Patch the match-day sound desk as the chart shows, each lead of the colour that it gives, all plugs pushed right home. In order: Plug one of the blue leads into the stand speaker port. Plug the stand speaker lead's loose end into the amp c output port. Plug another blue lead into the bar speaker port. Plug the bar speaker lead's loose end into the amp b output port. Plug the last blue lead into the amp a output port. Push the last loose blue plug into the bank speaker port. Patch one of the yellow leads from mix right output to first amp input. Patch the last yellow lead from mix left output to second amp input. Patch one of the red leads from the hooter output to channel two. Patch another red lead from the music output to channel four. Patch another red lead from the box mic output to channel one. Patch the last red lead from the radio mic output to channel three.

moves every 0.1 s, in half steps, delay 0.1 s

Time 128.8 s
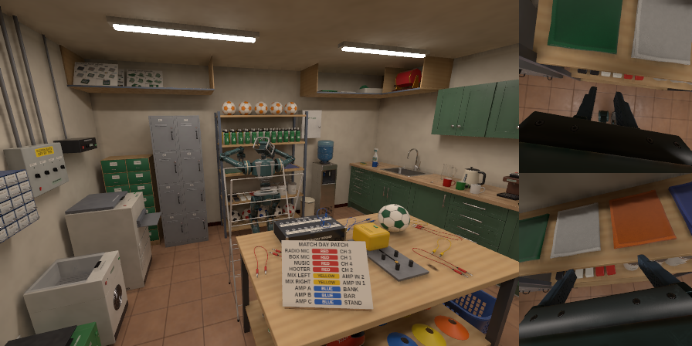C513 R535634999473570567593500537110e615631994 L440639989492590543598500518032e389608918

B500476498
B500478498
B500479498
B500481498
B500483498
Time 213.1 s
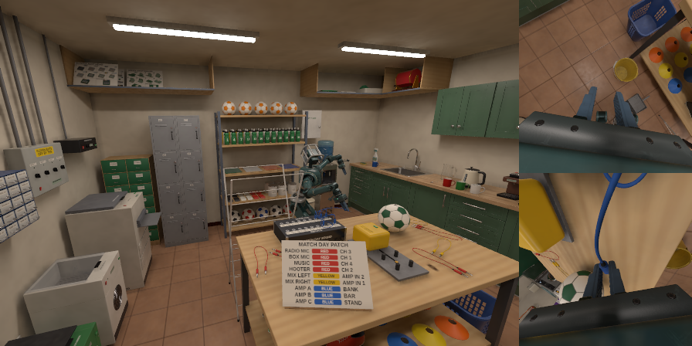C513 R677678661540583462454554570013e613666735 L756657873538590479452500412032e733627958

R484448484449462540500e489482501
R481450481452466543500
R478452478455468547500
R476452477458468552500
R474452477459470554500
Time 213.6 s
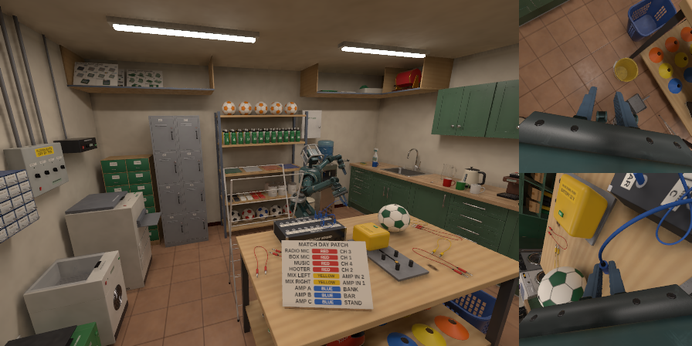C513 R671664656523574437414545523013e612662735 L756657873538590479452500412032e733627958

R476452477461472555500
R478454478468474555500
R481460481474478548500
R485470487480486536500
R490482492487492521500
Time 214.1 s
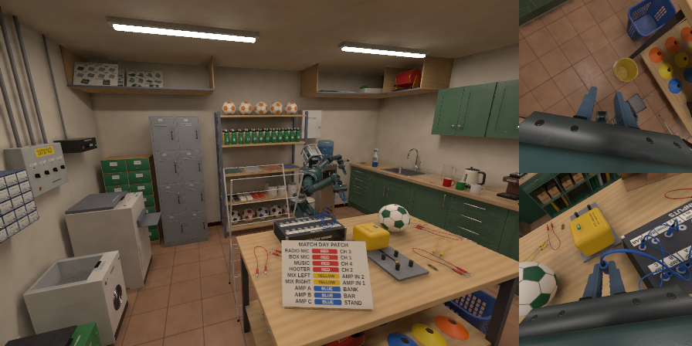C513 R666652650507561421400504494013e614661734 L756657873538590479452500412032e733627958

R495492496494496511500
hold
hold
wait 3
B498498501
B493492504
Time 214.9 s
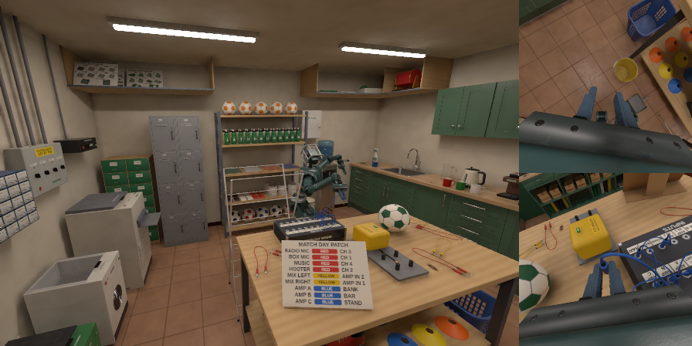C513 R665651650506560420400499492013e614661734 L756657873538590479452500412032e732627958

B487485507
B485483507
B489487505
hold
hold
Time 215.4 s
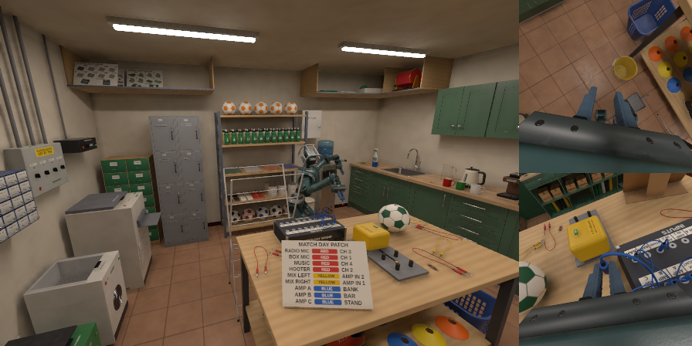C513 R661651646508560420401499490013e609661730 L747657871539590480454500411032e722627955

hold
hold
hold
hold
R493498495500502500500
